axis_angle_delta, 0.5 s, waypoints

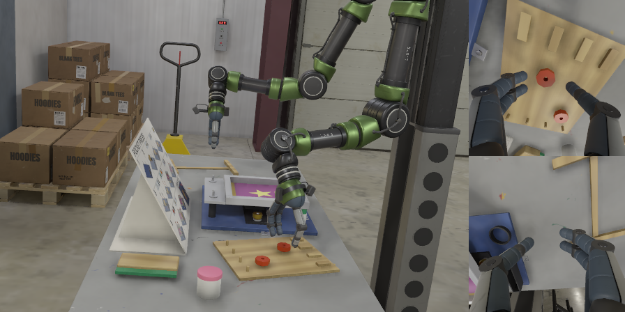R 560 -221 142, 0 0 -100, 0 -100 0, 40, tips 0 -29 145, 12 28 147, -12 28 146. L 378 407 52, 0 0 -100, -49 87 0, 60, tips 0 39 146, 12 -38 147, -12 -38 147. Base. Camera 627 1722 587, -7 -97 -24, -100 5 8

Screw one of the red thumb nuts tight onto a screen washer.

right position: 0.0 0.0 0.0; rotation: 0.07 0.99 0.14 0.3; gripper: 4.0; thumb: 0.0 0.0 0.0; index: 0.0 0.0 0.0; middle: 0.0 0.0 0.0
left position: 0.0 0.0 -2.3; gripper: 4.3; thumb: 0.0 -0.9 0.0; index: 0.0 0.9 0.0; middle: 0.0 0.9 0.0
base: 0.0 0.0 0.0
